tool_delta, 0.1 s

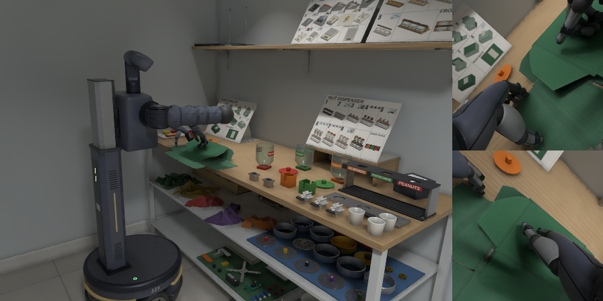R -181 524 1998, -25 95 -18, 78 31 55, 0, tips 65 95 80, 23 80 105, 5 84 112, -13 78 105, -32 68 91. L -265 557 2181, 1 100 1, -94 1 -35, 78, tips 16 -1 125, 21 -94 125, 4 -94 126, -12 -94 122, -28 -95 107. Base. Camera 1354, 1 26 97, 100 -2 0

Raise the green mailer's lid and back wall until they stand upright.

R501505507504500500500i500500500m500509502r500500500l500500500 L500501514498501500484t500494501i500504501m500502500r500500500l500499500 B500500500
